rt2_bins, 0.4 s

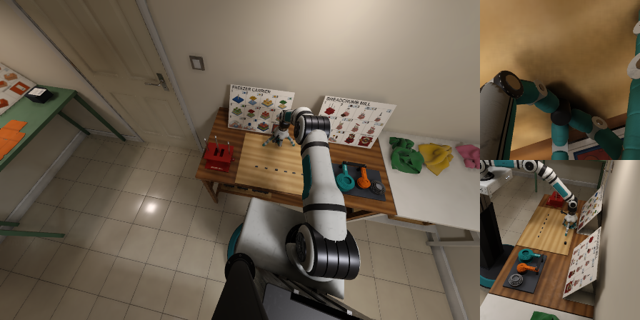R 710 152 15, 0 0 -100, 95 31 0, 15, tips 0 -16 133, 105 -34 136, 9 13 133, -9 12 132, -104 -34 136. Base. Camera 5 208 963, 45 14 -88, 31 -95 0

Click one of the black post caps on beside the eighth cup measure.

0 127 128 131 128 128 128 254 128 128 128 127 128 129 128 128 128 128 128 128 134 130 131 128 128 128
